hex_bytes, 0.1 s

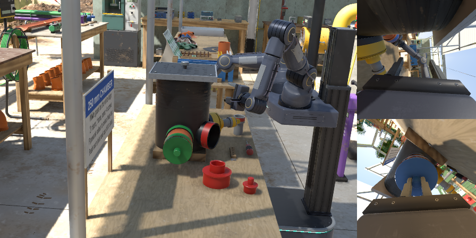R 63 645 2206, -6 0 -100, 77 64 -5, 23. L 254 464 1906, -39 0 92, 16 -98 7, 69. Base. Camera 1420, 1 30 95, 100 -4 0

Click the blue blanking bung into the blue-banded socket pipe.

800801824800800800FFF7FE8028058008008005E6800800800
